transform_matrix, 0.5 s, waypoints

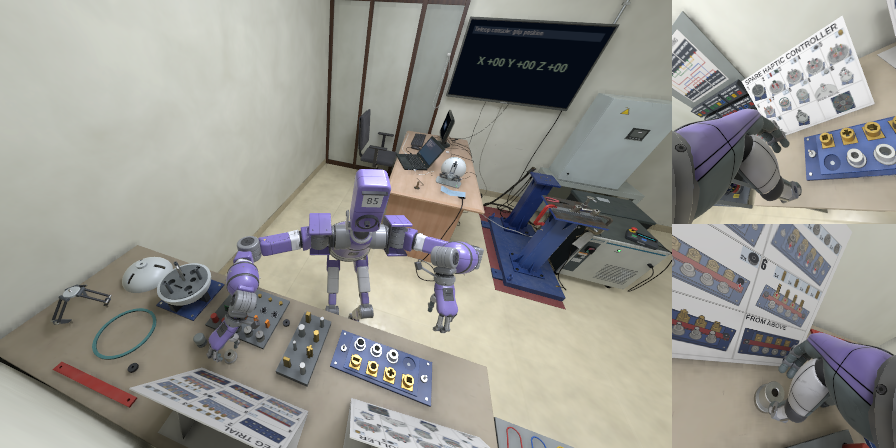R 529 -528 63, 0 0 -100, 61 -80 0, 45, tips 15 19 124, 23 78 125, 6 78 125, -10 40 66. L 531 198 243, 0 0 -100, -100 0 0, 53, tips 15 -13 124, 24 -81 125, 7 -81 125, -10 -41 66. Base. Camera 944 -212 1000, -77 9 -63, 7 100 6
right matrix: 0.796 0.605 0.001 0.529 0.605 -0.796 0.001 -0.528 0.001 0.000 -1.000 0.063; gripper: 0.045; thumb: 0.015 0.019 0.124; index: 0.023 0.078 0.125; middle: 0.006 0.078 0.125; ring: -0.010 0.040 0.066
left matrix: 0.004 -1.000 -0.002 0.531 -1.000 -0.004 0.003 0.198 -0.003 0.002 -1.000 0.243; gripper: 0.053; thumb: 0.015 -0.013 0.124; index: 0.024 -0.081 0.125; middle: 0.007 -0.081 0.125; ring: -0.010 -0.041 0.066
base: 0.000 0.000 0.000

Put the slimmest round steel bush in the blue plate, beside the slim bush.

right matrix: 0.796 0.605 0.002 0.528 0.605 -0.796 0.001 -0.527 0.002 0.000 -1.000 0.029; gripper: 0.048; thumb: 0.015 0.016 0.124; index: 0.023 0.078 0.126; middle: 0.006 0.079 0.125; ring: -0.010 0.040 0.067
left matrix: 0.004 -1.000 -0.002 0.531 -1.000 -0.004 0.003 0.199 -0.003 0.002 -1.000 0.243
